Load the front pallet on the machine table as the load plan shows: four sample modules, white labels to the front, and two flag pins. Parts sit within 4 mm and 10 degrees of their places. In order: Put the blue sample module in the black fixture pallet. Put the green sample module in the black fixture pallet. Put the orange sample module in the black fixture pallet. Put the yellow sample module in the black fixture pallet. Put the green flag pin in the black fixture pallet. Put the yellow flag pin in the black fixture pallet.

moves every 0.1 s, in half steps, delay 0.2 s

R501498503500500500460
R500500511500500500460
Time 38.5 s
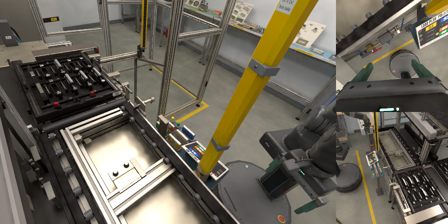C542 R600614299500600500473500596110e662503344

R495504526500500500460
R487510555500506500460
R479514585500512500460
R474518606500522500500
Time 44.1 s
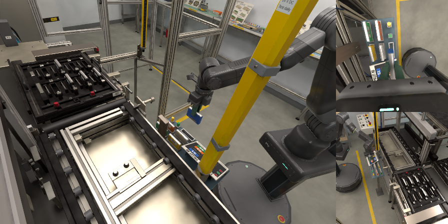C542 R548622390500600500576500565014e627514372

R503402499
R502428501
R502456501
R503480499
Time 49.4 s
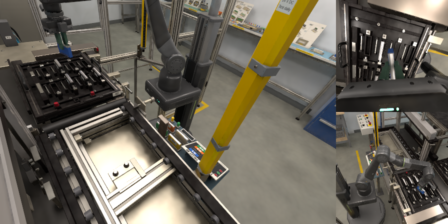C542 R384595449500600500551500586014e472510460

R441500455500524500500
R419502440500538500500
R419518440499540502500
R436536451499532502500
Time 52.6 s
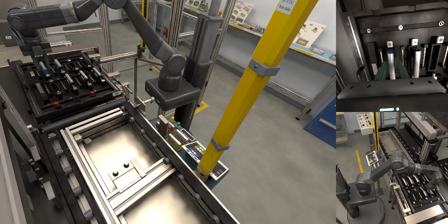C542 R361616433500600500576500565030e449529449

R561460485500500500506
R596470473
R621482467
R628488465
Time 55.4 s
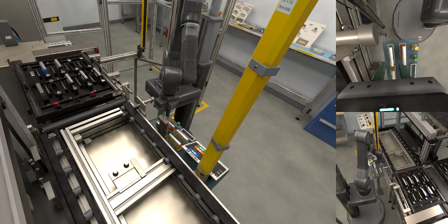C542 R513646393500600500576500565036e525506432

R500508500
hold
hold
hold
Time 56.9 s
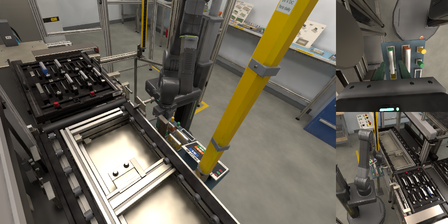C542 R512657392500600500576500565036e526512422

R499512502500500500464
R499504502
hold
hold
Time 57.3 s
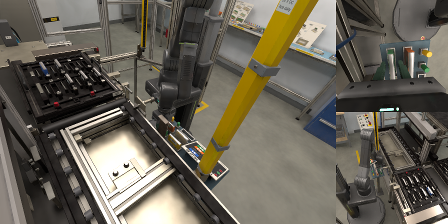C542 R512661393500600500576500565036e526515417

hold
hold
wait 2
R499482502
R499462502
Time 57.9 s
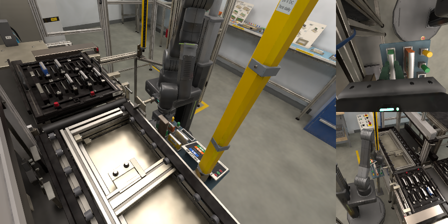C542 R512662393500600500576500565014e526515417

R499434502
R499410502
R499386502
R499372502
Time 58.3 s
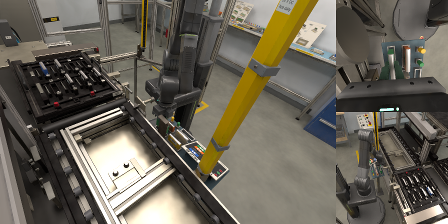C542 R512648393500600500576500565014e525506432

R499368502
R494368504
R476374516
R453386530
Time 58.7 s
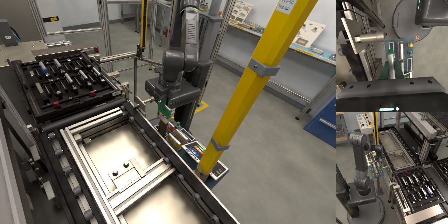C542 R512619393500600500576500565014e522498461

R426412547
R405438560
R393466568
R387486571
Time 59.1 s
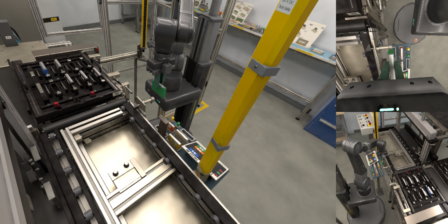C542 R497599403501600499576500565014e521497480

R386498573
R386500573
R384502573
R384502573
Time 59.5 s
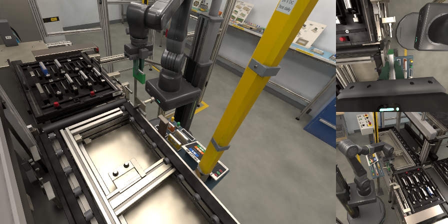C542 R472597418501600499576500565014e524497482

R384502573
R384502573
R384502573
R384502574
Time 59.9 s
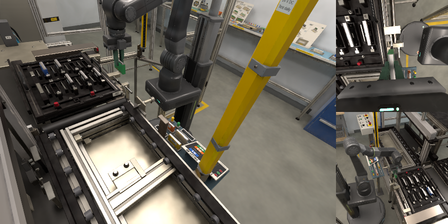C542 R448597434501600499576500565014e519497475

R384502574
R385502575
R385502575
R389506572
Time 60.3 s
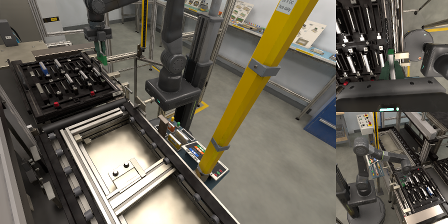C542 R422597449501600499576500565014e503498468

R401518564
R419532552
R451542533
R479542515
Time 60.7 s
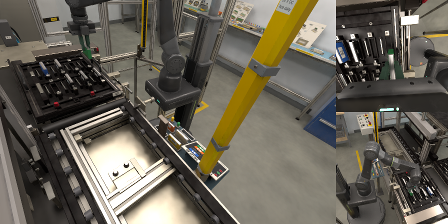C542 R401601463501600500576500565014e485503467

R496528505
R500514500
hold
hold
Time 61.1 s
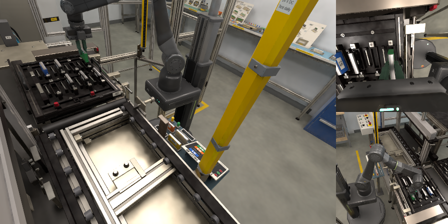C542 R398607465500600500576500565014e480505467

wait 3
R505498498
hold
R504498500
hold
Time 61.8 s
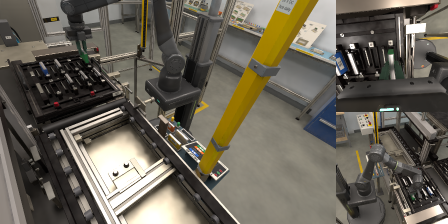C542 R398607465500600500576500565014e480505467

hold
R501512503
R498524504
R499530502
R500530500
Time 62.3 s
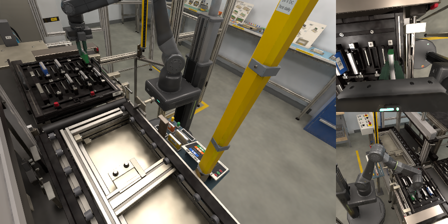C542 R398610465500600500576500565014e478506467

R502528501
R504524500
R503516499
hold
